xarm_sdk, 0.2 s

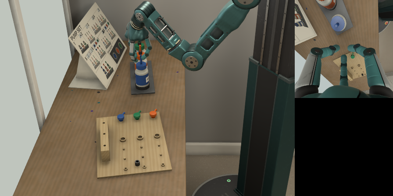R 328 -375 205, 0 -1 -100, -7 100 -1, 26, tips 0 -22 152, 18 10 152, -18 11 152. Base. Camera 1084 1072 1094, -40 -73 -56, -86 51 -5
arm.set_servo_cartesian([328.3, -374.5, 204.8, -179.4, -0.3, -175.8])
arm.set_gripper_position(148)
arm.move_thumb(0.0, -21.7, 152.2)
arm.move_index(18.0, 10.4, 152.2)
arm.move_middle(-18.3, 10.6, 152.2)
base.move(0.0, 0.0, 0.0)

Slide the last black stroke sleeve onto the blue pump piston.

arm.set_servo_cartesian([356.3, -330.0, 195.7, -179.9, -0.3, -172.8])
arm.set_gripper_position(151)
arm.move_thumb(0.0, -21.8, 152.0)
arm.move_index(17.6, 10.4, 152.1)
arm.move_middle(-17.9, 10.9, 152.3)
base.move(0.1, 0.0, 0.0)
